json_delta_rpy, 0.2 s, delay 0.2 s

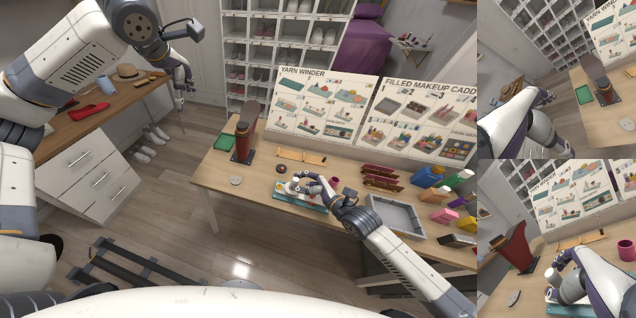R 483 -190 101, 35 84 -42, 93 -38 1, 40, tips 15 19 125, 24 75 126, 6 75 125, -10 40 64, -21 39 58. L 565 191 385, 0 0 -100, -100 0 0, 96, tips 15 12 123, 21 -106 124, 4 -106 125, -13 -107 122, -28 -104 102. Base. Camera 129 5 612, 67 5 -74, 7 -100 0

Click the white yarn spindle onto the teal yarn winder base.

{"right": {"position": {"x": 0.6, "y": 0.1, "z": 0.6}, "rotation": {"roll": -11.2, "pitch": 6.0, "yaw": -7.7}, "ring": {"ring_x": 0.0, "ring_y": 0.0, "ring_z": 1.1}}}
